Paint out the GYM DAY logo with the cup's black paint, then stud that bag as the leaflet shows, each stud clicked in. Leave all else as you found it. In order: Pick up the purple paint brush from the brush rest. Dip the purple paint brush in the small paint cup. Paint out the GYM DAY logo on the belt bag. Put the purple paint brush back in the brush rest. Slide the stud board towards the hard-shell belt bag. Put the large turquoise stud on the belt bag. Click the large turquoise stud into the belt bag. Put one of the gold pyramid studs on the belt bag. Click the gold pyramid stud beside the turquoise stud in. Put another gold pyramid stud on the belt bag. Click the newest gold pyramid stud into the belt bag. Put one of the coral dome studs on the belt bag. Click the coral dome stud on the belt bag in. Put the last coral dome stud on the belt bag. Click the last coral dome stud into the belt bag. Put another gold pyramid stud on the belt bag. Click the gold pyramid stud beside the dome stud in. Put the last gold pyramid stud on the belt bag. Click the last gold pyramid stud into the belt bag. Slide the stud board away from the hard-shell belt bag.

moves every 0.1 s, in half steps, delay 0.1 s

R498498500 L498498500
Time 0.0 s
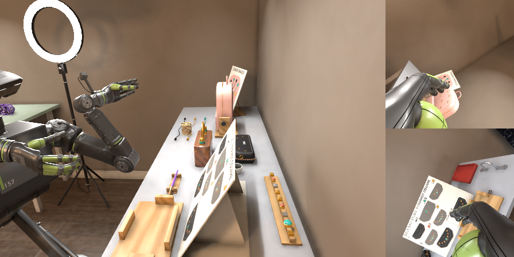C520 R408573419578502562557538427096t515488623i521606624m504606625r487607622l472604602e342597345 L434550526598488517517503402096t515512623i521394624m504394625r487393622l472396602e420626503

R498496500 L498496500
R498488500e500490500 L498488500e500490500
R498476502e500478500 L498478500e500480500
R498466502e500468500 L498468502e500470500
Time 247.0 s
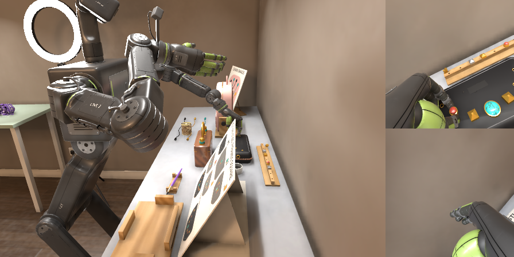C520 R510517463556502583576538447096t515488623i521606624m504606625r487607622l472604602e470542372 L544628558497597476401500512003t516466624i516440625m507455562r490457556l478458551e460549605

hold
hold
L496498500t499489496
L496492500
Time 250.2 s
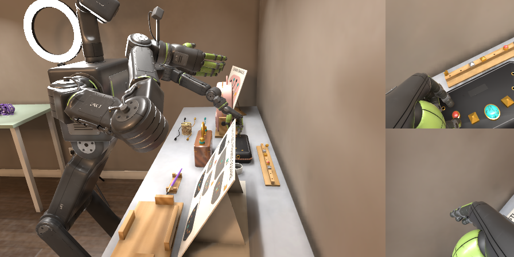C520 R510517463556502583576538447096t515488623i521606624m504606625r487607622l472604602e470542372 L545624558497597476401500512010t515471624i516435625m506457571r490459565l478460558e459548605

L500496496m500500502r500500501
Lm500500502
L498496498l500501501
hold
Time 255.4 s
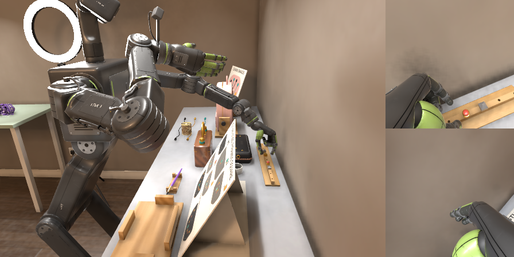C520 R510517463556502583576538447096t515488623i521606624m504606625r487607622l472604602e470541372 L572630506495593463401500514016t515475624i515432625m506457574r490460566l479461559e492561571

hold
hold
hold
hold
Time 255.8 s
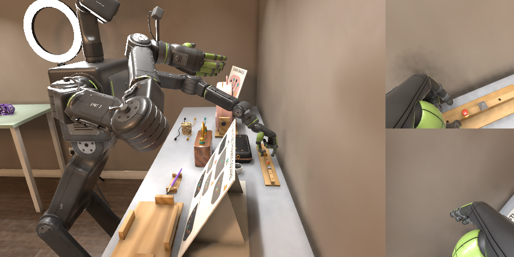C520 R510517463556502583576538448096t515488623i521606624m504606625r487607622l472604602e470541372 L572631506495593463401500514016t515475624i515432625m506457574r490460566l479461559e492561571

L498498500
hold
L496498500
L496498500
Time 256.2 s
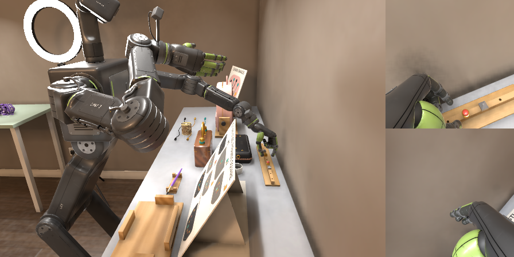C520 R510517463556502583576538447096t515488623i521606624m504606625r487607622l472604602e470541372 L572631506495593463401500514016t515475624i515432625m506457574r490460566l479461559e492561571

hold
hold
L498508486
L498516472
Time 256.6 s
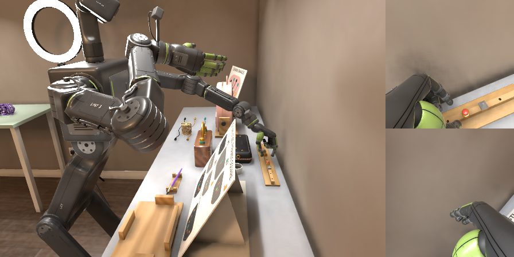C520 R510517463556502583576538447096t515488623i521606624m504606625r487607622l472604602e470541372 L572631506495593463401500514016t515475624i515432625m506457574r490460566l479461559e492561571

L496518470
L496518480
L496518490
L498514498
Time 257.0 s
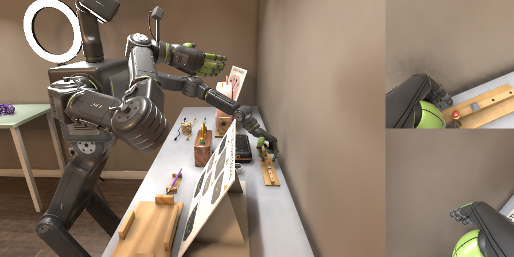C520 R510517463556502583576538447096t515488623i521606624m504606625r487607622l472604602e470541372 L571635501495593463401500514016t515475624i515432625m506457574r490460566l479461559e493563567

L498508500
hold
hold
hold
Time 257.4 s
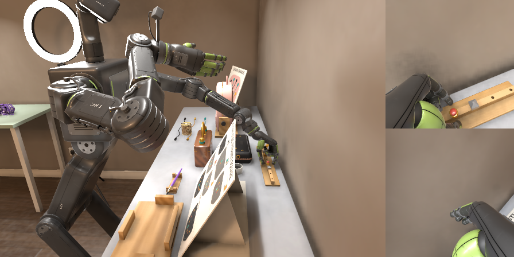C520 R510517463556502583576538447096t515488623i521606624m504606625r487607622l472604602e470541372 L571637501495593463401500514016t515475624i515432625m506457574r490460566l479461559e493565566

Lt500495500i500504500
hold
Lt500495500i500504500
Lt500496500i500505500
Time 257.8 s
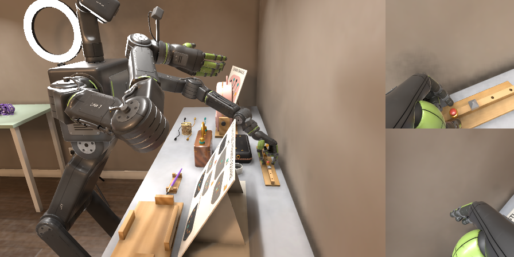C520 R510517463556502583576538448096t515488623i521606624m504606625r487607622l472604602e470541372 L571637501495593463401500514010t515471624i516435625m506457574r490460566l479461559e493565566

Lt500496500
Lt500496500i500505500
Lt500498500i501505500
Li500502500
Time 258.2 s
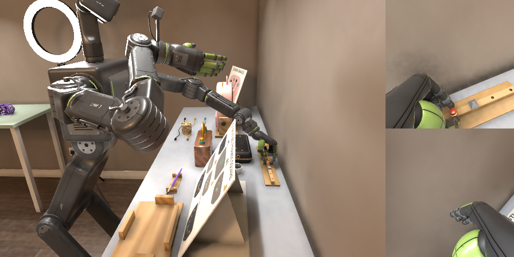C520 R510517463556502583576538448096t515488623i521606624m504606625r487607622l472604602e470541372 L571637501495593463401500514005t515468625i516439626m506457574r490460566l479461559e493565566

Lt500494498i501505498m500500499r500500499l500500499
Lt501489497i501509497m500500497r500500497l500500497
Lt501488496i502511496l501500497
Lm500500497r500500497
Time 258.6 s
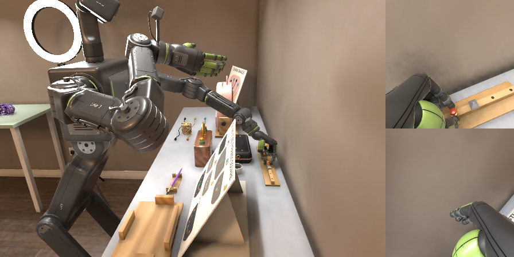C520 R510517463556502583576538448096t515488623i521606624m504606625r487607622l472604602e470541372 L571637501495593463401500514003t515467624i516440625m506457573r490460565l478460558e493565566

L496486500t501488496i502511496m500500497r500500497l501499498
L496470500m500500497l500500498
L492450504m500500497r500500497l500500498e502468518
L484436510t501489497m500500497l500500498e496462530
